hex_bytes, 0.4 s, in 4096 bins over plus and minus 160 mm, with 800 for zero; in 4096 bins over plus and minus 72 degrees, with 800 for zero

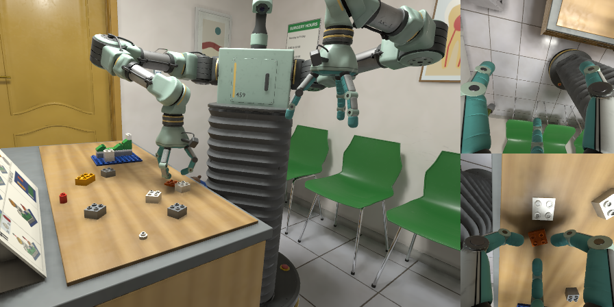R -158 261 766, 0 100 0, -94 0 -34, 47, tips 0 -31 133, 27 16 133, -27 16 133. L 220 49 609, 0 100 0, -97 0 22, 142, tips 0 82 147, 71 -41 147, -71 -41 147. Base. Camera 298, 1 23 97, 100 -6 0

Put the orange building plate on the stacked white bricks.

8077F685E800800800ABA800800800800800800800800800800800800800800800000800800800800800800800800800800800800
